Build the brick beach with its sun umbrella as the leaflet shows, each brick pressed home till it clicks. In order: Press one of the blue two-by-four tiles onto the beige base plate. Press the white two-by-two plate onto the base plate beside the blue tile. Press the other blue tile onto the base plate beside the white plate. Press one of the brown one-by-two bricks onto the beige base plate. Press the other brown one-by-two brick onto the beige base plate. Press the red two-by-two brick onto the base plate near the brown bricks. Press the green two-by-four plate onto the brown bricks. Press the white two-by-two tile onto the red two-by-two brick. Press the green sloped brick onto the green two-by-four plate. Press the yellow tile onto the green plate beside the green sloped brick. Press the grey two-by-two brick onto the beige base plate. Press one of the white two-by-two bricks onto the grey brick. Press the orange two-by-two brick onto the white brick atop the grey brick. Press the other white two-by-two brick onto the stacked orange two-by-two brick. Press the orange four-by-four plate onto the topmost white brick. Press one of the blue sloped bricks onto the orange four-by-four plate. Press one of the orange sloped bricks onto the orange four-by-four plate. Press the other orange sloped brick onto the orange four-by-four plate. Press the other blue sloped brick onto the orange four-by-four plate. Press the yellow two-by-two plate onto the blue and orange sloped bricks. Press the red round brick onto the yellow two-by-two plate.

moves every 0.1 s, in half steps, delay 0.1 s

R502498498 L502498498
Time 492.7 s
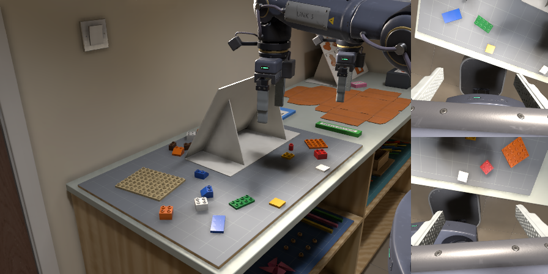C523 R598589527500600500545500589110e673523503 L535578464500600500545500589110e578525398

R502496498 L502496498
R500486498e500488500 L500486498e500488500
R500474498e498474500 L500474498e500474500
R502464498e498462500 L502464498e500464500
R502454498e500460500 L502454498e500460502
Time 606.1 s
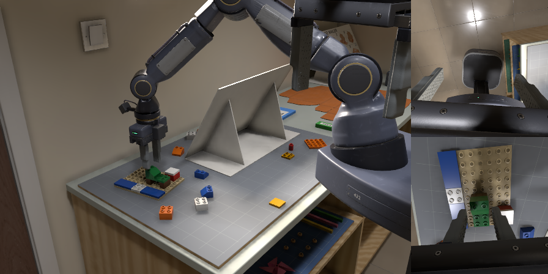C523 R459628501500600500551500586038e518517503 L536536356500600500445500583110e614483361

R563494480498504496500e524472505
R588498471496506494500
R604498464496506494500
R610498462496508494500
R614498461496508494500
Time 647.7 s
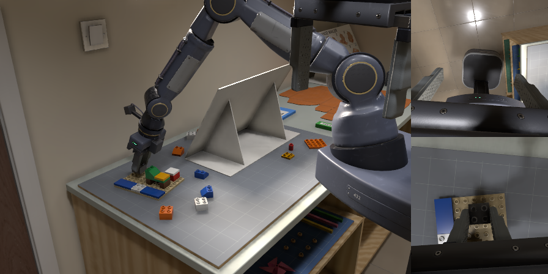C523 R447636512467592520551500586030e513519492 L536536356500600500445500583110e614483361

hold
hold
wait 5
R504506500
R504514498500498502500
R502510500
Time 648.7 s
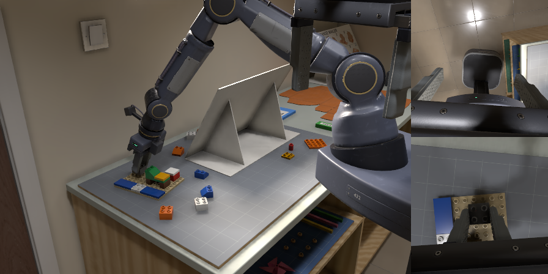C523 R447637512467592520551500586030e512520492 L536536356500600500445500583110e614483361

R500502502500500500500
R500500502
R500500500
R502500498
R504500498
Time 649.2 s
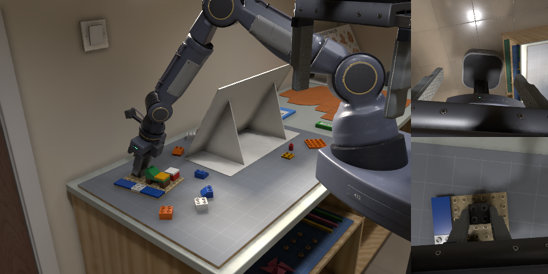C523 R447639513467592520550500586030e512521493 L536536356500600500445500583110e614483361

R504502498
R504506500
R504514500
R504522500
hold
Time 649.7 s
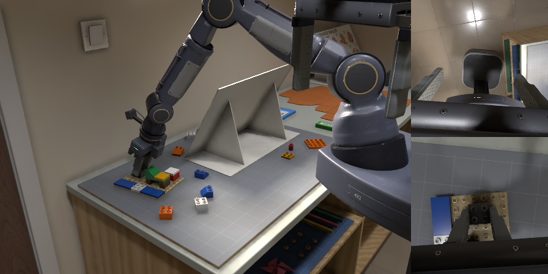C523 R447639513466592520550500586030e511521492 L536536356500600500445500583110e614483361

hold
hold
hold
R504508500500500498510
R504500500500500498508
R504498500
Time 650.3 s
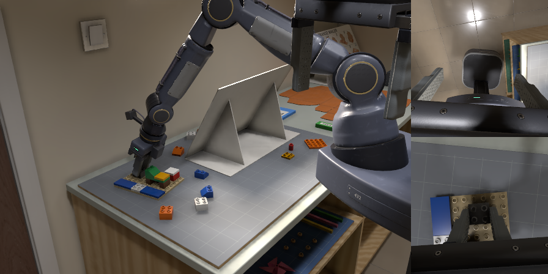C523 R447640513466592520550500586030e511522492 L536536356500600500445500583110e614483361

hold
R502494498
hold
R502486498
R502474500
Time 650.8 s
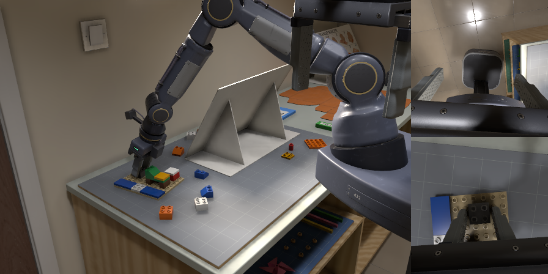C523 R447639512467592520550500586038e512521492 L536536356500600500445500583110e614483361

R504454498e521472513
R508440494498498500507e531460516
R523438481496492496500e537454514
R540442466496484492500
R559460449495476488500
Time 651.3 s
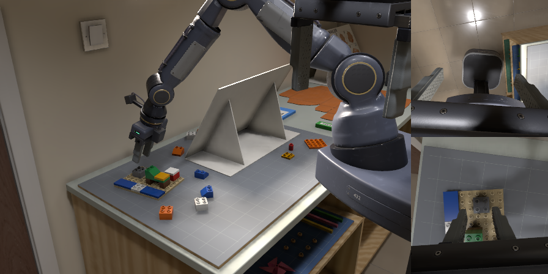C523 R450626510468593517547500588042e518512495 L536536356500600500445500583110e614483361

R574476432493468484500
R585490425493464480500
R587498423495464480500
R587502421495464478500
R585508423497464478500
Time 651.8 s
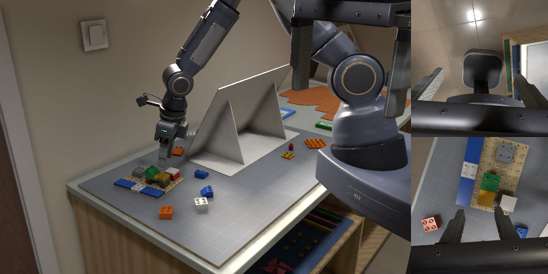C523 R471622491480598504517500598045e528502497 L536536356500600500445500583110e614483361

R587522425497464478500
R578534430499468482500e483510489
R565542442501474484500
R549542457501480488500
R529532476500488492500
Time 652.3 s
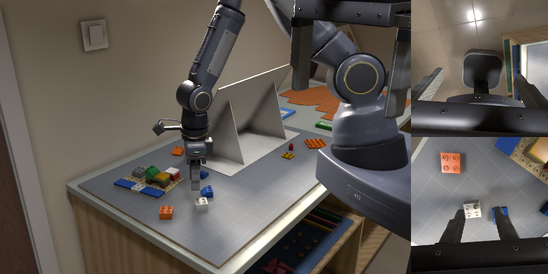C523 R489629474497600500489500599045e526502493 L536536356500600500445500583110e614483361

R513518491
R504508498
hold
hold
hold
R502510500
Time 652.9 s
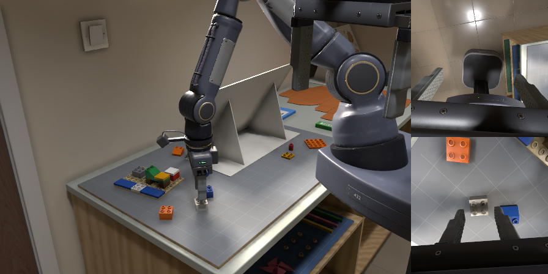C523 R493634470500600500484500599045e522505491 L536536356500600500445500583110e614483361

R502522500
R502532498
R502536498
R502526500
R502512500
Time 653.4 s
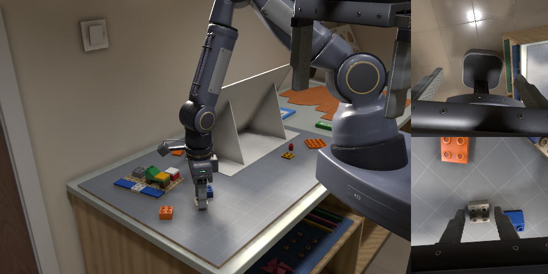C523 R493640470500600500484500599045e518510489 L536536356500600500445500583110e614483361

hold
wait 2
R502498500500500500460
R502498500500500500460
R502498500500500500460
hold
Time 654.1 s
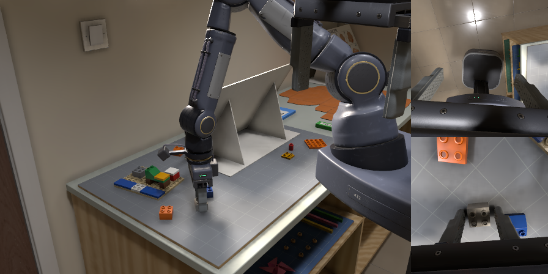C523 R493643470500600500484500599045e517511488 L536536356500600500445500583110e614483361

R502498500500500502464
hold
hold
hold
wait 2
R502488500
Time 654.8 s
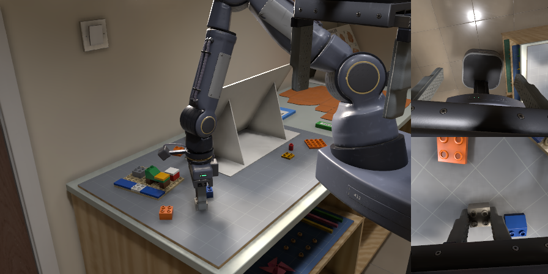C523 R493643470500600500484500599030e517511488 L536536356500600500445500583110e614483361

R498474504500502500500
R483454517500508500500
R466438532500514500500
R447430551500522500500
R432432564500530500500
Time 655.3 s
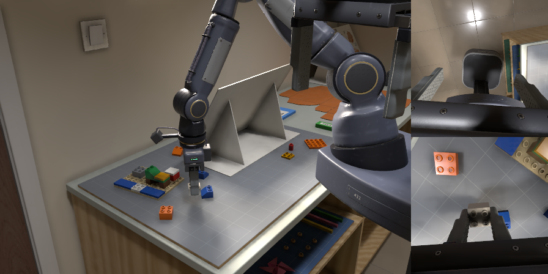C523 R488632475500600500492500600030e522506493 L536536356500600500445500583110e614483361

R422442572500534500500
R419458575500536500500
R419478575500536500500e481534523
R419492575500536500500e471546522
R419500575500536502500e465554516
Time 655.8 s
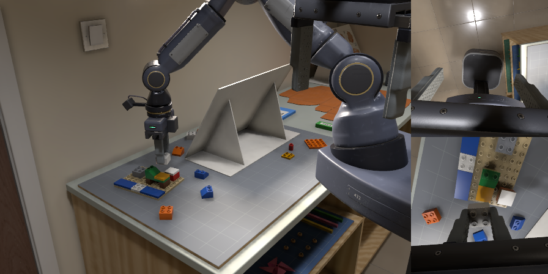C523 R468621494501600500522500598030e524508500 L536536356500600500445500583110e614483361

R424506572502534502500e463560512
R437520558502528502500
R449534545502522502500
R472540526500512502500
R489542513
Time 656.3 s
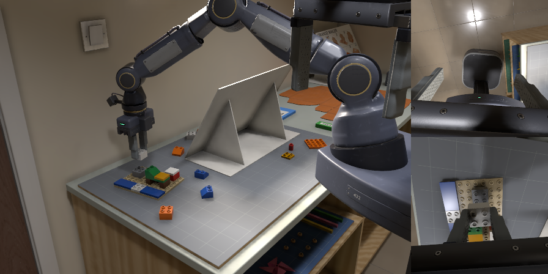C523 R448627512500600500550500587030e515524504 L535536356500600500445500583110e614483361

R500530504
R502518498502500500500
R502506498
hold
R502498500
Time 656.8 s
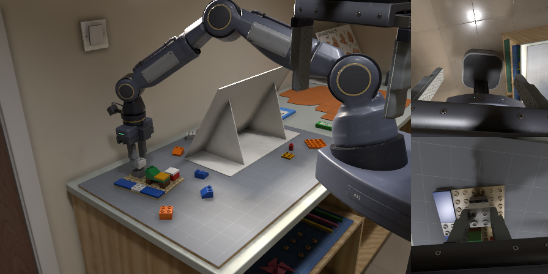C523 R447633513500600500551500586030e512531504 L536536356500600500445500583110e614483361

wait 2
R504506498
R504514498
R502512500
R500504502
hold
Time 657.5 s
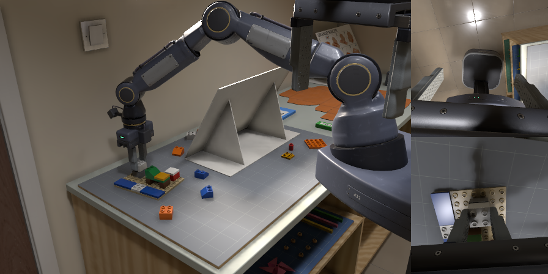C523 R447636513500600500551500586030e511532504 L536536356500600500445500583110e614483361

R500500500
R502500498
R504500498
R504502498
R502506500
R502514500
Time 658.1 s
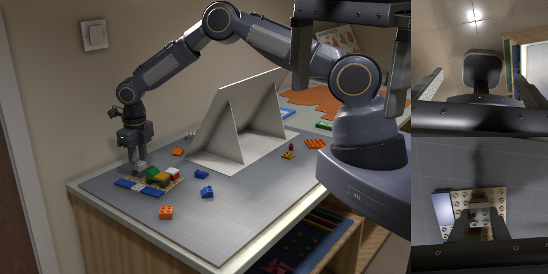C523 R447636513500600500551500586030e511532504 L536536356500600500445500583110e614483361

R502522500
R502520500
hold
hold
R502508500500500500510
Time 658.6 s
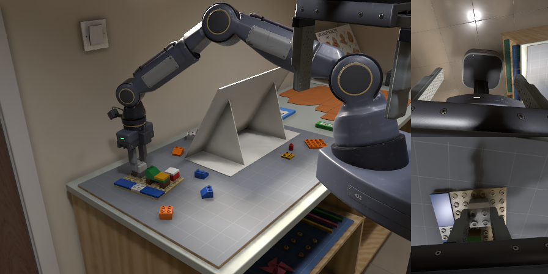C523 R447636513500600500551500586030e511534504 L536536356500600500445500583110e614483361

R502500500500500500508
R502498500
hold
hold
R504492498
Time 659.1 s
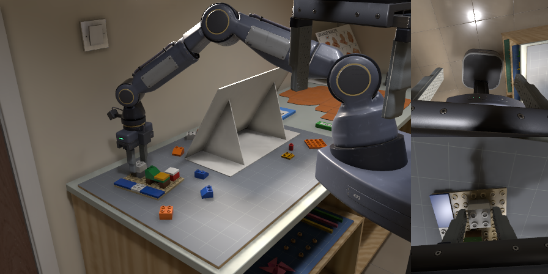C523 R447637513500600500551500586038e511533504 L535536356500600500445500583110e614483361

R504482498
R504470498
R504448496
R507432490500498500507
R518428469500490500500
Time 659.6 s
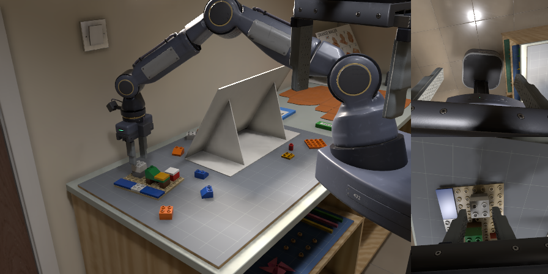C523 R447630512500600500551500586038e513529504 L535536356500600500445500583110e614483361

R529436442500484500500
R541458416500478500500
R550480397500472500500
R554504391500470500500e513466475
R554520391500470500500
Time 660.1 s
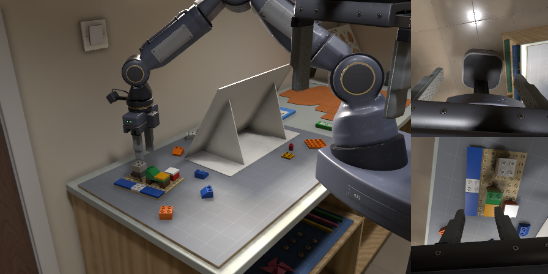C523 R456617494500600500535500594045e519512498 L536536356500600500445500583110e614483361

R554538391498470500500
R552548393498470500500
R545554412500476500500
R534550438500482500500
R518538465
